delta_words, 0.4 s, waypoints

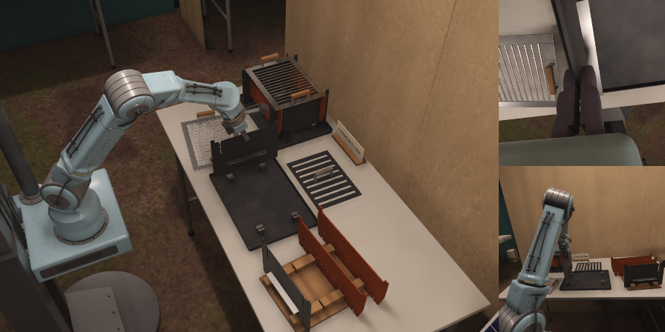R -39 1113 1217, 31 94 14, 40 0 -91, 3. Base. Camera 1300, -2 72 70, 100 2 0

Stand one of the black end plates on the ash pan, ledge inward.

R left 2 down 7 away 2 tipaway 0 close 3
